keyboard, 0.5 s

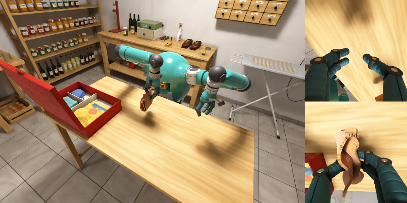R 16 539 717, -8 100 3, 86 9 -51, 5, tips 0 -17 145, 12 5 146, -12 3 146. L 296 520 562, 0 100 1, -87 1 -49, 28, tips 0 23 145, 12 -22 147, -12 -22 147. Base. Camera 714, 3 63 78, 100 -5 0

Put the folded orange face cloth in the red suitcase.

R> a41 r40 w17 k2 x4 L> x1
